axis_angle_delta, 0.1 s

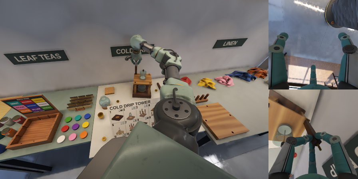R 476 -723 299, 22 -36 -91, 49 -76 42, 13, tips 0 -11 143, 16 4 145, -15 4 145. L 95 538 374, 0 0 -100, 0 -100 0, 142, tips 0 82 147, 71 -41 147, -71 -41 147. Base. Head -57 43. Camera 70 -70 696, 40 -61 -69, -84 -55 0

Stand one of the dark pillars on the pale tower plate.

right position: 0.0 0.1 -0.6; gripper: 0.0; thumb: 0.0 0.0 0.0; index: -1.0 -0.1 -0.4; middle: 1.0 -0.1 -0.4
left position: 0.0 0.0 0.0
base: 0.0 0.0 0.0
